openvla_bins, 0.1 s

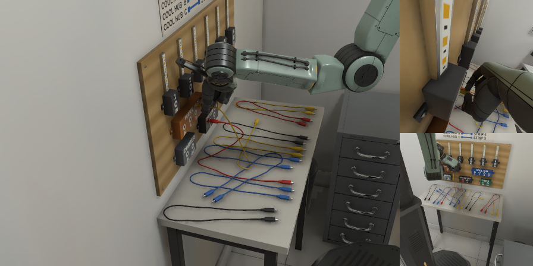R 21 -72 1214, -26 74 63, 39 -51 76, 0, tips 19 46 127, 25 69 131, 8 54 76, -14 52 68. Base. Camera 780, -6 -85 -53

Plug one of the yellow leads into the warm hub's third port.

129 128 127 128 128 128 0 126 121 133 127 135 134 128 128 128 128 128 128 128 128 128
